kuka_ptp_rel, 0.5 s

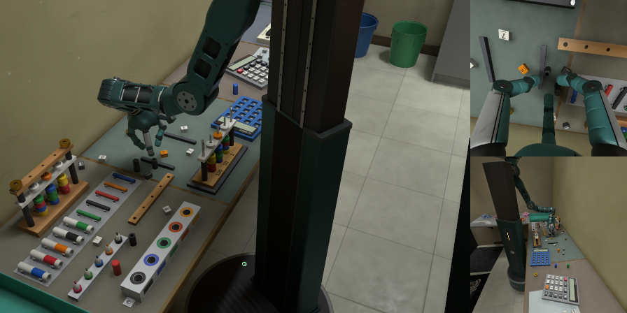R joints 60 16 66 -41 -101 -69, 177 -338 90, -9 1 -100, 99 12 -9, 34, tips 0 -25 152, 22 12 153, -22 13 153. Torso joints 829. Base. Camera 655 757 1008, -45 -63 -63, -81 59 0

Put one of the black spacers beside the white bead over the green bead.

PTP_REL {A1 0.41, A2 0.95, A3 -3.01, A4 0.38, A5 1.27, A6 1.51}
GRIP(33.5)
